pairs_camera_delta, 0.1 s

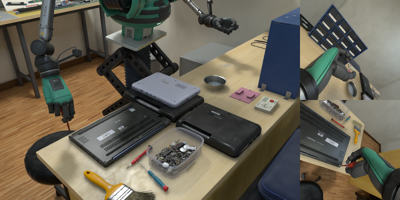R -274 52 874, -12 80 59, 58 54 -61, 9, tips 15 33 124, 24 59 125, 6 56 125, -10 43 56, -22 42 51. L 374 -357 1316, -19 52 -83, -98 -5 20, 42, tips 15 -18 124, 23 -75 126, 6 -75 125, -10 -40 66, -21 -39 60. Base. Camera 584, -2 -86 -51

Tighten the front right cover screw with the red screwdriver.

R: position x=+1 y=+0 z=+1 rotation rx=-1.0 ry=-23.9 rz=-14.6 grip=-9 thumb thumb_x=+2 thumb_y=+17 thumb_z=-6 index index_x=-2 index_y=-9 index_z=-3 middle middle_x=+0 middle_y=-5 middle_z=-2 ring ring_x=+0 ring_y=+0 ring_z=+0 little little_x=+0 little_y=+0 little_z=+0 | L: position x=+0 y=+0 z=+0 grip=+1 thumb thumb_x=+0 thumb_y=+0 thumb_z=+0 index index_x=+0 index_y=+0 index_z=+0 middle middle_x=+0 middle_y=+0 middle_z=+0 ring ring_x=+0 ring_y=+0 ring_z=+0 little little_x=+0 little_y=+0 little_z=+0 | base forward=+0 left=+0 turn_left=+0.0
